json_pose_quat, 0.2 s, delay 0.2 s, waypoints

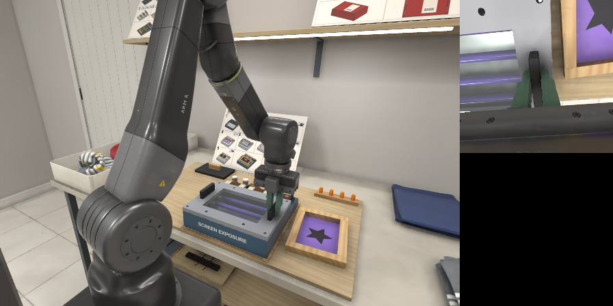R 420 -144 900, 0 1 -100, -1 -100 -1, 12. Base. Camera -158 -326 1286, 82 46 -34, 49 -87 0
{"arm": {"position": [0.420, -0.144, 0.900], "rotation": [0.003, -1.000, 0.003, 0.000], "gripper": 0.012}, "base": [0.000, 0.000, 0.000]}

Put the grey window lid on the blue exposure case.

{"arm": {"position": [0.420, -0.144, 0.899], "rotation": [0.002, -1.000, 0.007, 0.001], "gripper": 0.020}, "base": [0.000, 0.000, -0.001]}
